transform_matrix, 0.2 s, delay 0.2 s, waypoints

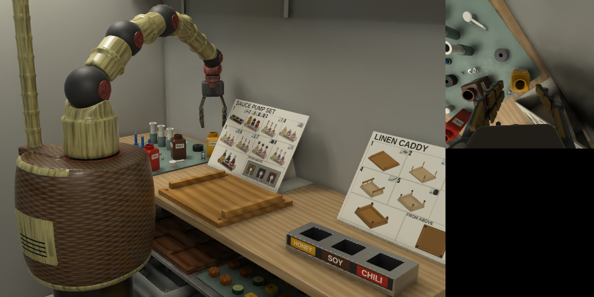R 817 137 155, 0 0 -100, 64 -77 0, 76. Base. Camera -926 -1148 664, 78 56 -28, 58 -82 0
matrix: 0.772 0.636 -0.001 0.817 0.636 -0.772 -0.003 0.137 -0.003 0.001 -1.000 0.155; gripper: 0.076
base: 0.000 0.000 0.000

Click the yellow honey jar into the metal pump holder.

matrix: 0.820 0.573 -0.005 0.814 0.573 -0.820 -0.004 0.136 -0.006 0.001 -1.000 0.105
base: 0.000 -0.001 0.000
